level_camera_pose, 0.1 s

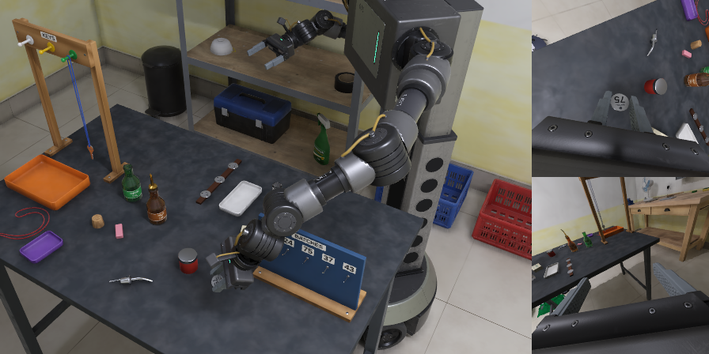R -18 969 1835, -81 26 -52, -54 0 84, 110. L -108 1029 856, -51 84 18, -17 -31 94, 31. Base. Camera 1141, 0 64 77, 100 -1 0
R496742709419526448446500584110 L473757464449584518483469594031 B500500500

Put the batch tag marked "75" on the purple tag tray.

L473757464449584518483469594023 B500500443
